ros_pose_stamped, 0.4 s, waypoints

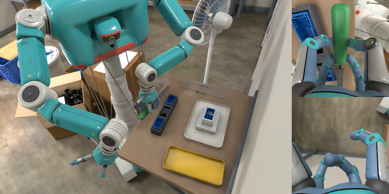R 515 -287 119, -17 -39 -90, 35 83 -43, 71, tips 0 -102 103, 32 0 123, 0 -17 79, -32 0 123. L 355 20 83, 0 -4 -100, -38 -92 4, 33, tips 0 23 122, 24 0 122, 0 -24 122, -23 0 122. Base. Camera 915 -251 813, -63 29 -72, 52 85 -10
right_pose: {position: {x: 0.5153, y: -0.2872, z: 0.1193}, orientation: {x: -0.191, y: -0.957, z: 0.214, w: 0.046}}
right_gripper: {position: 0.0713}
right_thumb: {thumb_x: 0.0000, thumb_y: -0.1019, thumb_z: 0.1025}
right_index: {index_x: 0.0316, index_y: 0.0000, index_z: 0.1234}
right_middle: {middle_x: 0.0000, middle_y: -0.0172, middle_z: 0.0790}
right_ring: {ring_x: -0.0316, ring_y: 0.0000, ring_z: 0.1232}
left_pose: {position: {x: 0.3547, y: 0.0204, z: 0.0834}, orientation: {x: 0.981, y: -0.195, z: 0.003, w: 0.020}}
left_gripper: {position: 0.0330}
left_thumb: {thumb_x: 0.0000, thumb_y: 0.0225, thumb_z: 0.1221}
left_index: {index_x: 0.0236, index_y: 0.0000, index_z: 0.1221}
left_middle: {middle_x: 0.0000, middle_y: -0.0239, middle_z: 0.1221}
left_ring: {ring_x: -0.0232, ring_y: 0.0000, ring_z: 0.1219}
base: {forward: 0.0000, left: 0.0000, turn_left: 0.000}

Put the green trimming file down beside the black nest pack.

right_pose: {position: {x: 0.5154, y: -0.2870, z: 0.1193}, orientation: {x: -0.192, y: -0.957, z: 0.214, w: 0.045}}
right_gripper: {position: 0.0709}
right_thumb: {thumb_x: 0.0000, thumb_y: -0.1021, thumb_z: 0.1023}
right_index: {index_x: 0.0318, index_y: 0.0000, index_z: 0.1233}
right_middle: {middle_x: 0.0000, middle_y: -0.0173, middle_z: 0.0796}
right_ring: {ring_x: -0.0317, ring_y: 0.0000, ring_z: 0.1231}
left_pose: {position: {x: 0.3461, y: 0.0085, z: 0.0298}, orientation: {x: 0.990, y: -0.141, z: 0.006, w: 0.016}}
left_gripper: {position: 0.0182}
left_thumb: {thumb_x: 0.0010, thumb_y: -0.0015, thumb_z: 0.1081}
left_index: {index_x: -0.0135, index_y: -0.0030, index_z: 0.0956}
left_middle: {middle_x: 0.0030, middle_y: 0.0132, middle_z: 0.0969}
left_ring: {ring_x: 0.0118, ring_y: -0.0030, ring_z: 0.0970}
base: {forward: -0.0012, left: 0.0000, turn_left: 0.000}
